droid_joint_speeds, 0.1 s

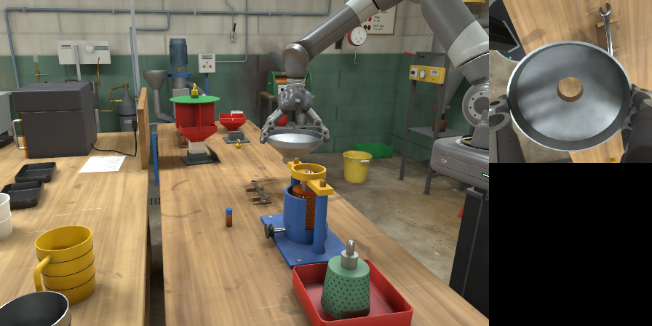R joints 81 33 30 98 -38 63 -32, 355 -481 164, 0 -1 -100, 88 -47 0, 152, tips 0 -110 164, 30 103 170, 0 106 167, -30 102 170. Torso joints 813. Camera 982 648 486, -35 -89 -30, -93 37 0

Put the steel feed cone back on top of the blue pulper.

[-0.11, -0.38, 0.20, 0.36, 0.09, -0.01, -0.17, 0.00, 0.000, 0.000, 0.000, 0.000, 0.000, 0.000, 0.000, 0.000, 0.000, 0.000, 0.000, 0.000, 0.000]
